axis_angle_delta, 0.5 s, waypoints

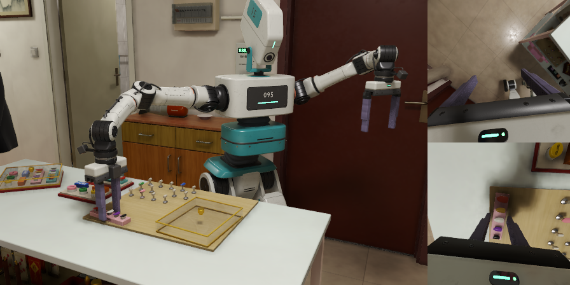R 365 -719 29, 0 0 -100, -54 84 0, 47. L 521 234 243, 0 0 -100, 0 -100 0, 128. Base. Camera 1497 -923 538, -87 43 -25, 44 90 0

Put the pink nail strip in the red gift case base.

right position: 0.0 0.0 0.0; rotation: -0.14 -0.93 -0.34 0.1; gripper: 3.1
left position: 0.0 0.0 0.0
base: 0.0 0.0 0.0
